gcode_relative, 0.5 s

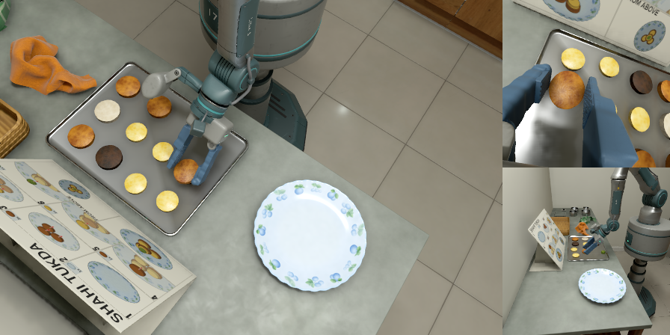R 521 174 875, 69 -3 -72, 4 -100 9, 51. Camera 761 487 1745, -36 -19 -91, -63 77 8

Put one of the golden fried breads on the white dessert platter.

G91 G1 X-1.2 Y16.0 Z9.7 A-0.1 B0.1 C1.5 S50.3
